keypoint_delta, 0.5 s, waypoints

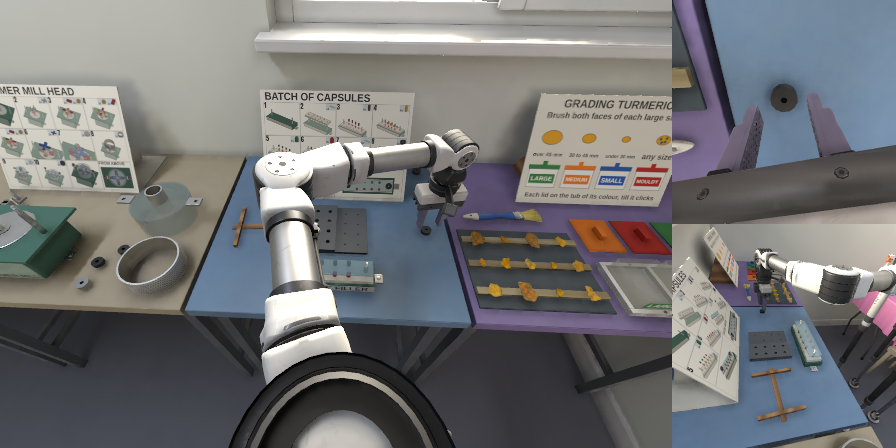R 247 558 487, 0 100 0, -99 0 -13, 42. Base. Camera 604, 0 76 65, 100 0 0

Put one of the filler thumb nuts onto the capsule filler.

R500531501472499492527499507
